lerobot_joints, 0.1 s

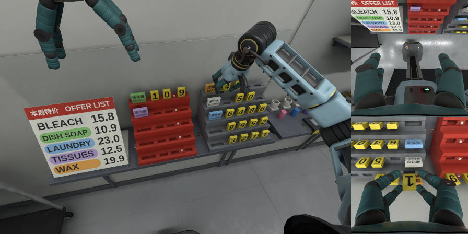R joints 60 53 -43 101 -119 96 124, 563 -295 1083, 39 -1 -92, 0 100 -1, 35, tips 19 -26 131, 19 25 131, -19 21 132, -19 -22 132. L joints 153 15 -123 77 -31 98 -42, 418 68 1320, 0 0 -100, 0 -100 0, 112, tips 19 66 131, 19 -66 131, -19 -66 131, -19 66 131. Torso joints 752. Base. Head -11 49. Camera 130 -17 1449, 65 -13 -75, -20 -98 0
{"right_j1.pos": 59.9, "right_j2.pos": 52.6, "right_j3.pos": -42.8, "right_j4.pos": 101.4, "right_j5.pos": -119.1, "right_j6.pos": 96.4, "right_j7.pos": 124.3, "right_grip.pos": 31, "right_thumb_x.pos": 18.6, "right_thumb_y.pos": -25.7, "right_thumb_z.pos": 131.1, "right_index_x.pos": 18.6, "right_index_y.pos": 25.4, "right_index_z.pos": 131.0, "right_middle_x.pos": -18.6, "right_middle_y.pos": 21.4, "right_middle_z.pos": 132.3, "right_ring_x.pos": -18.6, "right_ring_y.pos": -21.8, "right_ring_z.pos": 131.9, "left_j1.pos": 153.1, "left_j2.pos": 14.6, "left_j3.pos": -122.5, "left_j4.pos": 77.3, "left_j5.pos": -30.6, "left_j6.pos": 97.8, "left_j7.pos": -41.5, "left_grip.pos": 100, "left_thumb_x.pos": 18.6, "left_thumb_y.pos": 66.1, "left_thumb_z.pos": 131.0, "left_index_x.pos": 18.6, "left_index_y.pos": -66.1, "left_index_z.pos": 131.0, "left_middle_x.pos": -18.6, "left_middle_y.pos": -66.1, "left_middle_z.pos": 131.0, "left_ring_x.pos": -18.6, "left_ring_y.pos": 66.1, "left_ring_z.pos": 131.0, "t1.pos": 751.9, "forward.pos": 0.0, "left.pos": 0.0, "turn_left.pos": 0.0, "pan.pos": -11.5, "tilt.pos": 48.6}

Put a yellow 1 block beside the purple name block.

{"right_j1.pos": 61.5, "right_j2.pos": 43.7, "right_j3.pos": -47.1, "right_j4.pos": 104.5, "right_j5.pos": -123.4, "right_j6.pos": 99.8, "right_j7.pos": 133.9, "right_grip.pos": 31, "right_thumb_x.pos": 18.6, "right_thumb_y.pos": -25.3, "right_thumb_z.pos": 131.4, "right_index_x.pos": 18.6, "right_index_y.pos": 25.9, "right_index_z.pos": 131.5, "right_middle_x.pos": -18.6, "right_middle_y.pos": 8.7, "right_middle_z.pos": 128.4, "right_ring_x.pos": -18.6, "right_ring_y.pos": -8.2, "right_ring_z.pos": 127.9, "left_j1.pos": 153.2, "left_j2.pos": 14.6, "left_j3.pos": -122.5, "left_j4.pos": 77.4, "left_j5.pos": -30.5, "left_j6.pos": 97.8, "left_j7.pos": -41.5, "left_grip.pos": 100, "left_thumb_x.pos": 18.6, "left_thumb_y.pos": 66.1, "left_thumb_z.pos": 131.0, "left_index_x.pos": 18.6, "left_index_y.pos": -66.1, "left_index_z.pos": 131.0, "left_middle_x.pos": -18.6, "left_middle_y.pos": -66.1, "left_middle_z.pos": 131.0, "left_ring_x.pos": -18.6, "left_ring_y.pos": 66.1, "left_ring_z.pos": 131.0, "t1.pos": 751.9, "forward.pos": 0.0, "left.pos": -0.1, "turn_left.pos": 0.0, "pan.pos": -11.5, "tilt.pos": 48.5}
